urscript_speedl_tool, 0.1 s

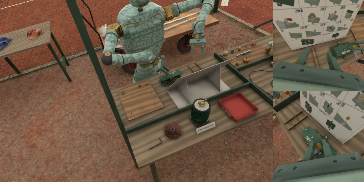R 105 928 1016, 66 74 -13, -18 -1 -98, 26. L 334 857 1082, -9 79 -60, -99 -1 14, 57. Base. Camera 1025, -11 73 67, 99 15 0

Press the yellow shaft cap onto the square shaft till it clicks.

speedl(in_tool([0.017, -0.012, -0.029, 0.00, 0.00, 0.00]), a=5) # right
rq_move(195) # right
speedl(in_tool([0.000, 0.000, 0.000, 0.00, 0.00, 0.00]), a=5) # left
rq_move(123) # left
set_base([0.000, 0.000, 0.00])
